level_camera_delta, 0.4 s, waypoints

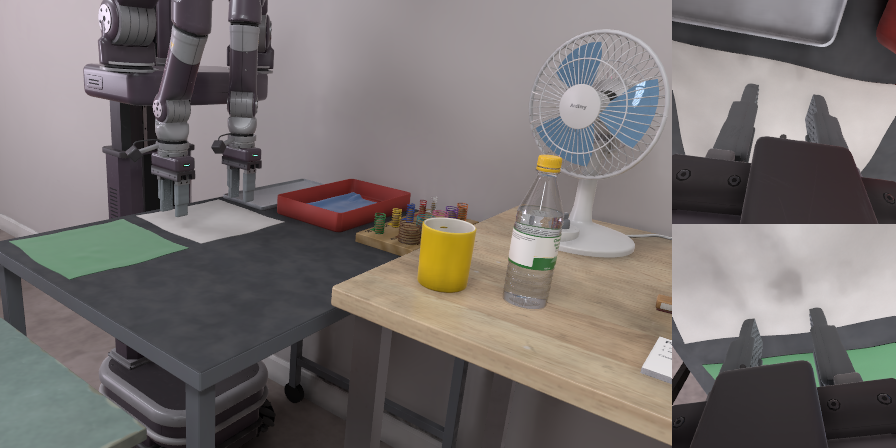R -342 377 1248, 0 100 0, 78 0 -63, 45. L -214 376 1401, 0 100 0, 77 0 -64, 44. Base. Camera 421, 2 30 95, 100 -7 0

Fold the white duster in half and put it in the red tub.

R501531499 L501532499500500500500 B500500500
